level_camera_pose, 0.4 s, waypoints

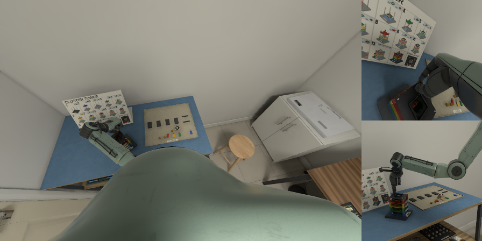R -460 783 409, 0 100 0, 22 0 97, 3, tips 20 41 148, 22 72 150, 8 54 76, -14 51 67. Base. Camera 941, 0 85 53, 100 0 0
R385696352500600500522500597003t500500500i500500500m500500500r500500500 B500500500

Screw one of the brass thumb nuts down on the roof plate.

R385696352500600500557500582000t500505499i500496499
